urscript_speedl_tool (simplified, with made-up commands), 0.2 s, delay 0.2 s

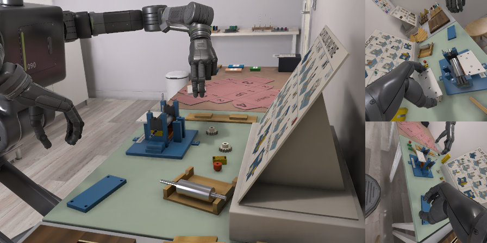R -284 280 688, 0 100 0, 83 0 56, 30, tips 15 25 125, 21 69 126, 4 69 125, -13 70 121, -28 72 110. L 31 253 963, 0 100 -1, -1 1 100, 81, tips 15 0 124, 24 -96 125, 6 -96 125, -10 -42 57, -21 -39 53. Base. Camera 402, -2 34 94, 100 5 0

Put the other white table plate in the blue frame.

right: speedl(in_tool([0.000, -0.002, 0.000, 0.00, 0.00, 0.00]), a=5)
right: rq_move(178)
right: set_thumb([0.000, 0.000, 0.000])
right: set_index([0.000, 0.000, 0.000])
right: set_middle([0.000, 0.000, 0.000])
right: set_ring([0.000, 0.000, 0.000])
right: set_little([0.000, 0.000, 0.000])
left: speedl(in_tool([0.082, -0.097, 0.080, 0.00, 0.00, 0.47]), a=5)
left: rq_move(80)
left: set_thumb([0.000, 0.000, 0.000])
left: set_index([0.000, 0.000, 0.000])
left: set_middle([0.000, 0.000, 0.000])
left: set_ring([0.000, 0.000, 0.000])
left: set_little([0.000, 0.000, 0.000])
set_base([0.000, 0.000, 0.00])
